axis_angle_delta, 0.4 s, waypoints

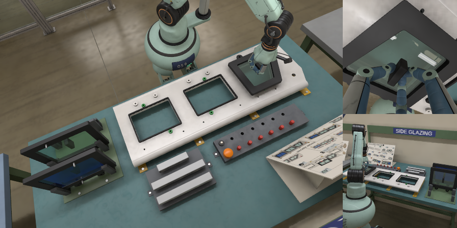R 379 218 84, -6 2 -100, 1 -100 -2, 9, tips 0 -17 145, 4 9 141, -6 8 142. Base. Camera 809 -328 866, -46 11 -88, 43 90 -11

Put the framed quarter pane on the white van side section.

position: 0.0 0.0 -0.5; rotation: 0.97 0.23 -0.13 0.1; gripper: 2.7; thumb: 0.0 3.3 -2.2; index: -2.5 -2.1 -2.6; middle: 2.7 -2.1 -2.8
